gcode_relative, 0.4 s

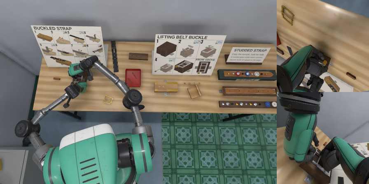R 603 149 62, -1 25 -97, -3 97 25, 0, tips 21 44 81, 17 48 125, 6 43 74, -10 40 66, -22 38 60. L 560 156 50, 71 48 -52, 12 64 76, 14, tips 15 -26 124, 16 -66 125, 6 -45 71, -10 -40 63, -22 -39 57. Base. Camera 121 -187 1149, 28 -5 -96, -17 -99 1

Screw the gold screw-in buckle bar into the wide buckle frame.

T1 M100 (index) -1.2 2.5 0.3
T2 G91 G1 X-3.5 Y3.6 Z1.0 A-27.6 B5.1 C-1.2 S16.6
T2 M100 (index) -1.1 -1.1 0.3
T2 M100 (middle) -0.1 -0.3 1.4
T2 M100 (ring) 0.2 0.1 2.4
T2 M100 (little) -0.2 0.1 1.2
